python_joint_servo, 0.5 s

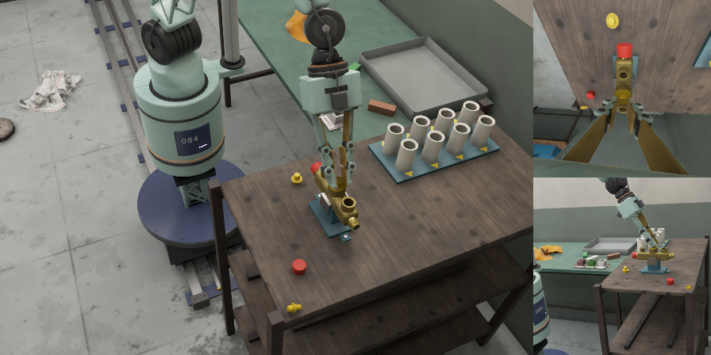R joints -23 18 122 -51 19 75, 735 205 159, 51 -6 -86, 12 99 0, 21. Torso joints 27. Base. Camera 1404 -266 1035, -62 26 -74, 39 92 0
arm.servo_j([-0.401, 0.309, 2.132, -0.882, 0.338, 1.316])
arm.gripper.move(0.021)
torso.move(0.027)
base.move(0.000, 0.000, 0.000)

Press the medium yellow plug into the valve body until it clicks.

arm.servo_j([-0.402, 0.310, 2.133, -0.890, 0.337, 1.324])
arm.gripper.move(0.041)
